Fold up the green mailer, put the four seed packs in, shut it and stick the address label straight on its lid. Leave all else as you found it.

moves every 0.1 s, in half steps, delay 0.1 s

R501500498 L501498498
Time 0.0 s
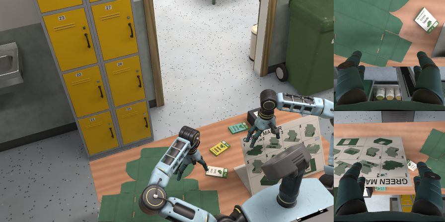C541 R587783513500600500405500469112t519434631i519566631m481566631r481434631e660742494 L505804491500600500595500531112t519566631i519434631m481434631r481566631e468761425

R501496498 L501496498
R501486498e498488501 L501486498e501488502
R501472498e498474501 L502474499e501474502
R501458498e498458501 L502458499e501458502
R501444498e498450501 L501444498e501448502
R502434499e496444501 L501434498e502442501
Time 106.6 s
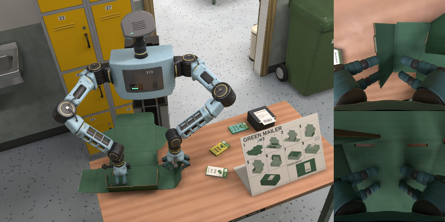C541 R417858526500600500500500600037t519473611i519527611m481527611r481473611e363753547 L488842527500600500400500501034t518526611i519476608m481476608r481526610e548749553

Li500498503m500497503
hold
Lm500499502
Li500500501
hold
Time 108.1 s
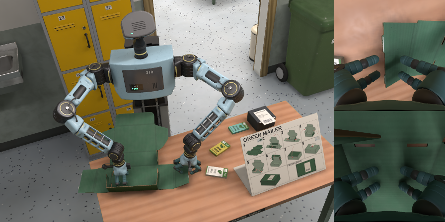C541 R417858526500600500500500600037t519473611i519527611m481527611r481473611e363753547 L500852527483599500401483501036t518526611i519474611m481474611r481526610e560753562

L452530492
L446510492t500499499i500501499m500501499r500498499
L456494491t500496499i500505498m500505498r500494498
L475486490t500499500i500499500m500499500r500499500
L489482489t500497498i500504498m500504498r500496498
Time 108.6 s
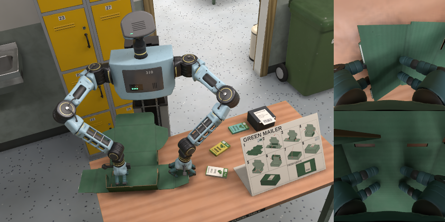C541 R417858526500600500500500600037t519473611i519527611m481527611r481473611e363753547 L492856526482598501402482501032t518524610i519476610m481476610r481523609e554757558

L493482489t500494496i500508495m500508495r500492496
L493484489t500491495i500513493m500513493r500488494
L493484489t500494497i500509495m500509495r500491495
L491482490t500496498i500507497m500506497r500494497
Rt501497501 L490482492t500499499i500501500m500501500r500499500
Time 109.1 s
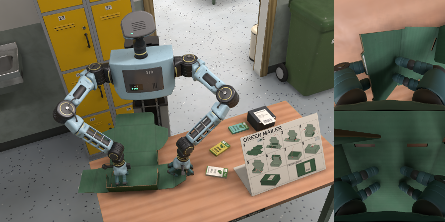C541 R417858526500600500500500600037t519473611i519527611m481527611r481473611e363753547 L490853524482598500402482501015t518517607i519486605m481486605r481513604e553756557

L488482495t500498498i500502499m500501499r500499500
L487484497t500500499i500499501m500499501r500501501
L485484498t500498498i500501499m500501499r500499499
Rt499496502 L487486499
Lt500494498i500506498m500506498r500494499
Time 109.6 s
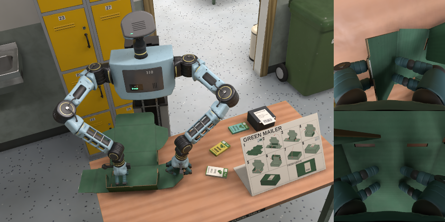C541 R417858526500600500500500600036t520474610i519527611m481527611r481473611e363753547 L488849523482598500402482501014t518517607i519486605m481486605r481512604e553754556

Rt498496503 L496496499i500506498r500495499
Lt500494497i500506498m500506498r500495499
Rt499496503 Lt500496499i500504500m500503500r500498501
Rt500496502 L499500498t500496499i500504500m500504500r500497500
Rr500497501 Li500504499
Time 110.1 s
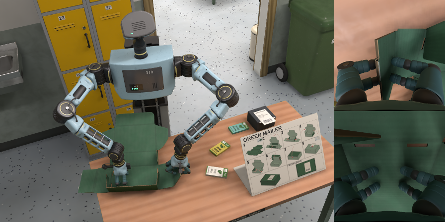C541 R417858526500600500500500600037t519474611i519527611m481527611r481473611e363753547 L487848523482598500402482501003t518510605i519491604m481491604r481508604e553754556

Lt500496499i500506498m500506498r500494498
Li500506497
L499500498r500493497
Rm500507504 L501500498
Li500506496m500506496
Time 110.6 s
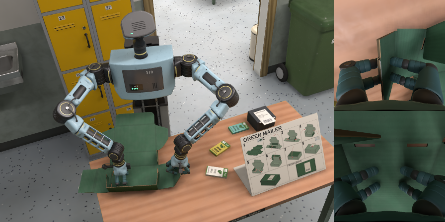C541 R417858526500600500500500600037t519474611i519527611m481527611r481474611e363753547 L487848523482598501402482501000t518508606i519492606m481492606r481507606e553754556

L502500499
hold
Lr500493495
hold
Lt500498499
hold
L499498498
L489486499498500494500
L477468498499500488500
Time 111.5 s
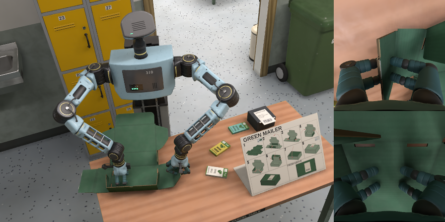C541 R417858526500600500500500600037t519474611i519527611m481527611r481474611e363753547 L488848523482598501402482501000t518508606i519492606m481492606r481508606e553754557

L465456499499502482500
L456452499501502479500
L452454498500502477500e438468461
L448456497500500475500
L444462498500500477500
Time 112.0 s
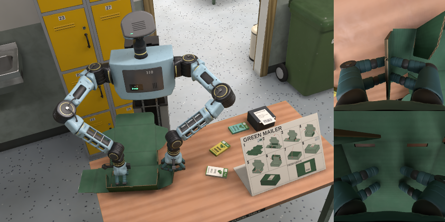C541 R417858526500600500500500600037t519474611i519527611m481527611r481474611e363753547 L482840523493600500400493501000t518508606i519493606m481493605r481507606e547749552

L440468500501500479500i500505497
L435474499500500484500
Ri500506504 L435480499500500485500m500504497
L435484499501502487500r500493494
L438488500501502489500m500504498
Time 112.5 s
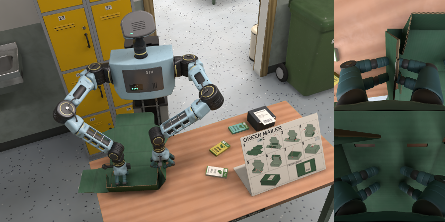C541 R417858526500600500500500600037t519474611i519527611m481527611r481474611e363753547 L470833523507600500400507501000t518508606i519493605m481493605r481507606e532746545

L452492500
L473498499
L489500499500500500500
Lt500497498r500492493
hold
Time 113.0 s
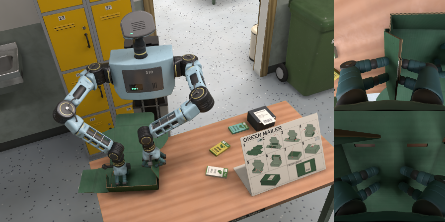C541 R417858526500600500500500600037t519474611i519527611m481527611r481474611e363753547 L462831523512599500401512501000t518508607i519493605m481493605r481508606e522746543

Li500504498
Rr500498501 Lt500498498i500502499m500502499r500495496
Lt500500499i500501500m500501500r500499500
Lt500502500i500498500m500498500r500502500
Lt500503500i500497500m500497500r500503500
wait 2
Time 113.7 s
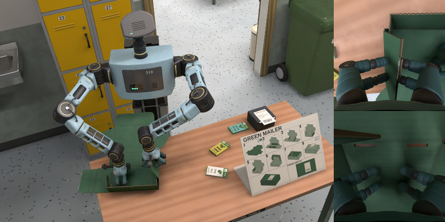C541 R417858526500600500500500600037t519474611i519527611m481527611r481474611e363753547 L462831523512599500401512501002t518510607i519491605m481491605r481509607e522746543

hold
hold
L504496499501500502500t500503500i500497500m500497500r500502500
L510482499500500508500
L516470498500500515500t500505501i500493502m500493502r500506501
Rt500497502 L518462499501500518500t500505502m500494503r500506502
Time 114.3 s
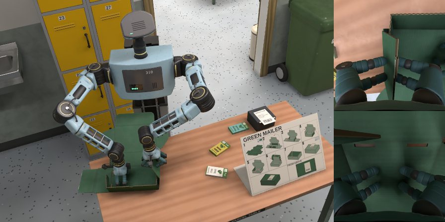C541 R417858526500600500500500600037t519474611i519527611m481527611r481474611e363753547 L462831523511599500401511501009t518513607i519488606m481488605r481512607e524745543

L516456500500498516500t500507502i500493503m500493503r500508502
L508448498501492512500i500495502m500495502
L498444499500486508500t500506501i500494502m500494502r500506501
L484444500501480504500
L465454501501472502500t500504501i500496501m500496501r500505501
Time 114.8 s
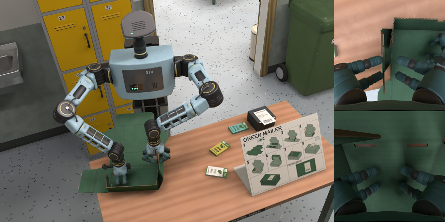C541 R417858526500600500500500600037t519474611i519527611m481527611r481474611e363753547 L465821523500600500400500498025t518521609i519479609m481480609r481520609e533741546

L445474502502464499500t500502500
R497512505m500506503e493514506 L428494503502458499500t500502501i500497501m500497501r500503501
R493478506500496500500e476500513 L421508505500456500500
R490446509500490500500i500505503e463482518 L425524506500458500500t500502501r500502501
R488422509498482501500t500499501i500503502m500503502r500500501 L438548508500460500500
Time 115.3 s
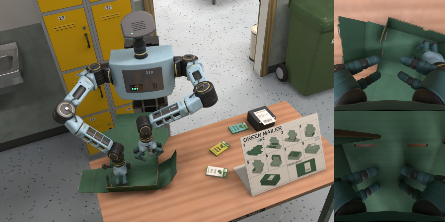C541 R417858526500600500500500600039t519473612i519528612m481528612r481473611e362754548 L454816524499600500404500473034t518525610i519475610m481475610r481525610e525740544

R487414514498472501500t500507497i500489495m500489495r500509496 L456572512498464501500i500499501m500499501
R487424514500462500500t500502498i500497498m500498498r500501499 L472594510498466501500e451544496
R487436514500456500500t500502497i500497497m500498497r500501498 L485606506498472501500e463552500
R486442510500454500500t500501499i500499499m500499499r500501499 L492612502498480501500
R487448512500454500500t500504498i500495497m500494497r500506497 L497614503498488501500
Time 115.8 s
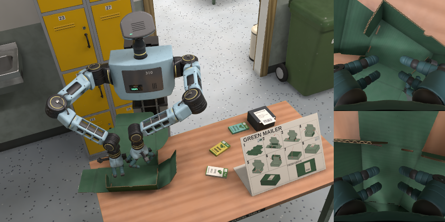C541 R414843528500600499480501598034t519475610i519525611m481525611r481476610e354746552 L444830525500600500414500449036t518526610i519474611m481474611r481526611e513747542

R486450516501454502500t500499500i500500499m500500499r500499500 L499614502499492502500
R485460521501454502500t500499500i500501499m500501499 L501610504
R485472523501454502500r500496501e475494521 L503600503
R488484524499454502500m500501500r500498500e480504518 L505582503
R488492524499454502500 L504560501498500501500
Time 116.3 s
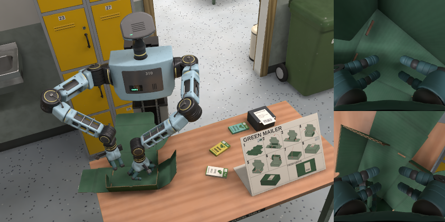C541 R410833531500600499450501586033t519475609i519524610m481524609r481476609e348741557 L444853525500600500417500444036t518526610i519474611m481474611r481526611e508760544

R488498526497454503500 L502540501
R489500528496454501500
R486504526496454501500i500499500r500501500e482508519
R486506526496454501500e481514522 Lt500501501
R484506527497454503500t500501500m500499500e478518525 Lr500501501
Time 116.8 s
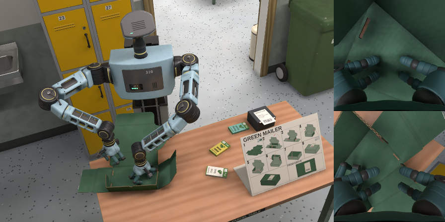C541 R408832537499600497424502565033t519475609i519525610m481525609r481475609e345742560 L444859525499600499417499444035t518526610i519475610m481475610r481526610e506764545

R487506528497454503500e478516525 Li500498502m500498502
R487504528497454503500t500501499i500498499m500498499r500502499e478512525
R486504526499454502500i500500499m500499500r500501500e477512529 Lt500502502r500502502
R486504526499454502500e475518531 Li500497503m500497503
R484504527498454501500e473520538
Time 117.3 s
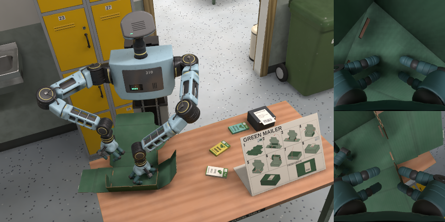C541 R405833542499600494407502537031t519476609i519523609m481523609r481477609e340745566 L444859525499600500417499444035t518526610i519475610m481475609r481526610e506764545

R484504527496454501500i500499500e475516538
R485504529496454501500e480512534
R488504524497462503500t500500501 Lt500503503r500503503
R494504516499476502500 Li500496504m500496504
hold
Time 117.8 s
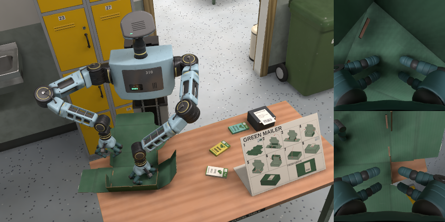C541 R402834548501600491400501506030t519477609i519523609m481523609r481477609e335748573 L444859525499600499417499444035t518525610i519475610m481475610r481526610e506764545

R500500500500496500500
Lt501504503i500496504m500496504
Lr500504503
Lt500505503
Li500495504m500495504
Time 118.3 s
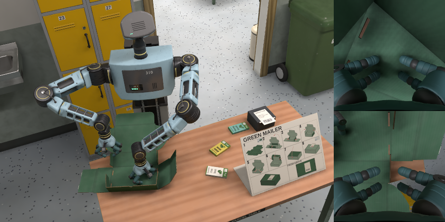C541 R402834549501600491400501500030t519476609i519523609m481523609r481477609e335748574 L444858525499600499417499444034t519525610i519474610m481474610r481525610e506764545

Lr500505503
R499500498
R498502499
Lt501506504m500495505
Lm500494505r500506503
R499500498 Li500494505
hold
Lt500506503
R499502498
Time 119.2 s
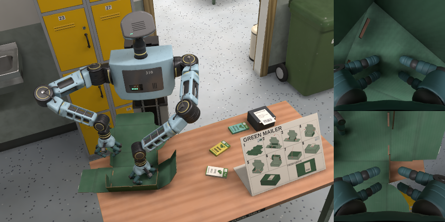C541 R401834549501600491400501500030t519476609i519523609m481523609r481477609e335748574 L444858525499600499417499444035t519526611i519474611m481474611r481526611e506764545

R499514498490500501500t500503498i500497499m500496498r500504498 Lt500506502
R499530498480500501500t500504500i500497501m500496500r500503500e495528512 Lt499507503i500493504m500493504r500505502
R501542498471500500500t500503498i500496498m500495498r500505498
R501546498467500499500t500503501i500497501m500497501r500502501
R501548498465500499500t500502499i500496499m500496499r500504499
R501546498465500499500t500502501i500499501m500499501r500501501e503542510 Lt500505502
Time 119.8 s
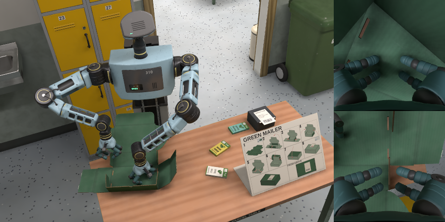C541 R401840548500598478400500500023t519480608i519519608m481519608r481481608e334753575 L444858525500600499417499444037t518527611i519474611m481474611r481527611e506764545

R501534498475500500500t500503499i500495498m500495498r500505498e501536510
R501518498485500500500t500500501i500501501m500501501r500500501e502524508 Lm500493504
Ri500501501
Rt500504500i500497501m500497501r500503501 Lr500504501
Rt500505500r500504501
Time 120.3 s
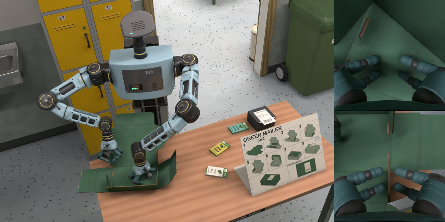C541 R401846547500593463400501501019t519482609i519517608m481517608r481483608e335758577 L444858525500600499417499444037t519527611i519474611m481474611r481527611e506764545

Rt500505500i500495500m500495500
Rt500505500i500495500m500495500r500505500
Rt500505500i500495500m500495500r500505500 Lt500504501i500493503
R502500499t500505500i500495500m500495500r500505500 Lm500493504
Rt500505500i500495500m500495500r500505500
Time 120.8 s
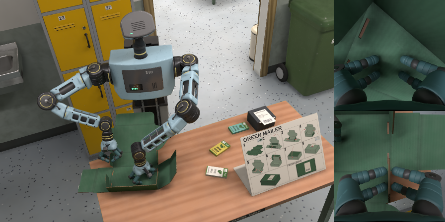C541 R401846547500593462400501500005t519489609i519511609m481511609r481489609e335759577 L444858525500600499417500444037t519527611i519474611m481474611r481527611e506764545

Rt500505500i500495500m500495500r500505500
Rt500501499i500498498m500498498r500502498
Rt500504496i500492494m500493494r500507494
Rt500507492i500487488m500488488r500512488
Rt500509492i500486487m500486487r500514487
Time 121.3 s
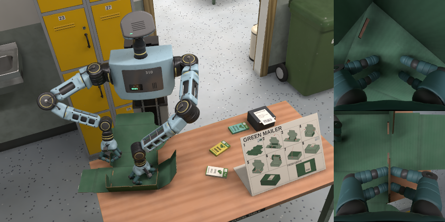C541 R401846547500593463400501500000t519493609i519508609m481507609r481493609e335759577 L443858525500600500417500444037t519527611i519474611m481474611r481527611e506764545

Rt500508493i500487489m500487489r500513489
Rm500488490
Lr500504501
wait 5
Lt500504501
hold
hold
hold
hold
R502496501
hold
hold
R501496498515500502500
R502496493530498504500 Lt500503501
R503496489543498505500
R504496484547496504500 Li500494503
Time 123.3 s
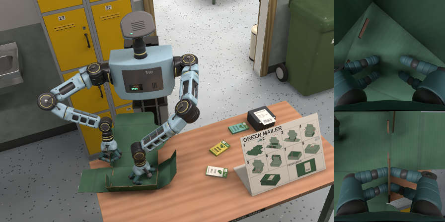C541 R401846547500595468400500500000t519494607i519507608m481506608r481493608e335758575 L443858525500600500417500444037t519527611i519473611m481474611r481526611e506764545

R506498482547494506500
R506500478545488507500
R510506475541482508500
R513514470535474505500
R515522469523468502500
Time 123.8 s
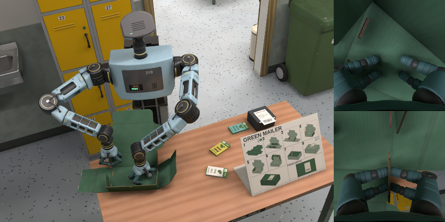C541 R402847544496600499400496494000t519494607i519507608m481506608r481493609e341755566 L443858525500600500417500444037t519527611i519473611m481474611r481526611e506764545

R515530469514464496500
R513538472505462488500
R512544474500464484500t500507494m500490494r500511492
R507542481498474484500e507510496
R503540489495484491500
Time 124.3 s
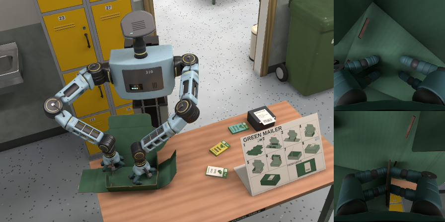C541 R405851539497599510405501470000t519493608i519507609m481506602r481493603e347757560 L443858525500600500417500444037t519527611i519474611m481474611r481527611e505764545

R501534496
R498534501496498499500
Rt500508493i500488488r500511499 Lr500503501
hold
hold
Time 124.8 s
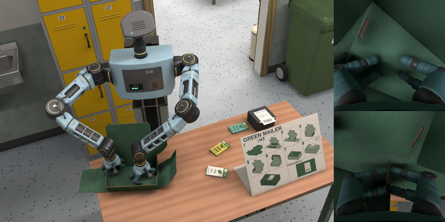C541 R406854537500599511407504463000t519493608i519506609m481506601r481494601e348757558 L443858525500600500417500444037t519527611i519474611m481474611r481527611e505764545

R497524505
hold
hold
L505482503
L505444503i500494504m500493505
L508408498500508500500r500503501
